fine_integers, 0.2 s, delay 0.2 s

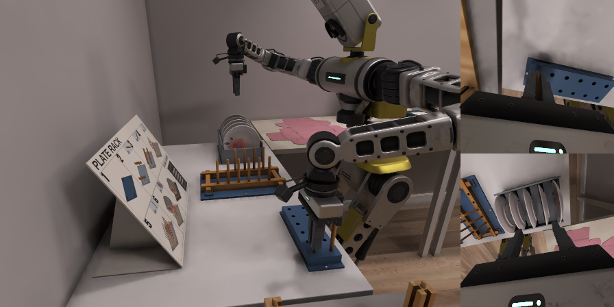R 381 -330 282, 0 0 -100, -9 -100 0, 58. L 368 414 59, 0 0 -100, -8 -100 0, 8. Base. Camera 627 855 447, -16 -92 -35, -98 19 -3
38089,-32981,28194,-31377,1374,-29,5842,36842,41404,5935,-31355,1293,-13,796,0,0,0

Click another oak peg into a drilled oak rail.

38074,-32991,28201,-31375,1373,-35,5842,37348,39298,14585,-31358,1296,0,0,9,-1,0
